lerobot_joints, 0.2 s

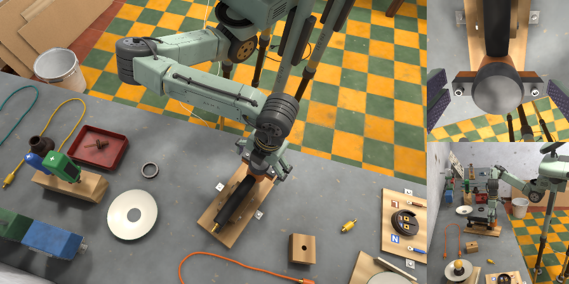R joints 7 110 -75 115 115 -94 102, 459 336 133, 0 0 -100, 17 -98 0, 117. Torso joints 603. Base. Camera 750 466 824, -32 -34 -89, -74 68 0
{"j1.pos": 7.2, "j2.pos": 110.4, "j3.pos": -74.6, "j4.pos": 115.1, "j5.pos": 115.2, "j6.pos": -94.4, "j7.pos": 101.7, "grip.pos": 97, "t1.pos": 603.2, "forward.pos": 0.0, "left.pos": 0.0, "turn_left.pos": 0.0}

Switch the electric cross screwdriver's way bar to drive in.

{"j1.pos": 7.1, "j2.pos": 110.9, "j3.pos": -73.7, "j4.pos": 114.4, "j5.pos": 116.0, "j6.pos": -95.2, "j7.pos": 101.5, "grip.pos": 97, "t1.pos": 603.3, "forward.pos": -0.2, "left.pos": 0.0, "turn_left.pos": 0.0}
